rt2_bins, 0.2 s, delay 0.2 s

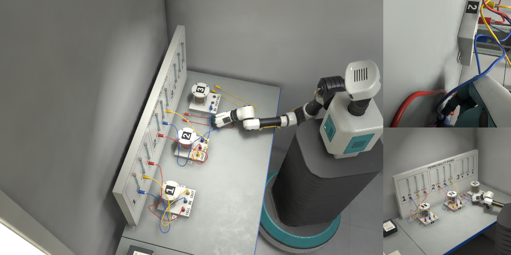R 523 -371 14, 45 -68 -57, 83 55 0, 0, tips 15 37 124, 16 60 125, 7 44 66, -10 40 59, -21 39 54. Base. Camera 784 758 1762, -6 -53 -85, -99 14 -1

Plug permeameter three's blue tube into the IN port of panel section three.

0 128 128 134 128 128 128 255 128 128 128 128 128 128 128 129 127 128 129 127 128 129 127 128 128 128
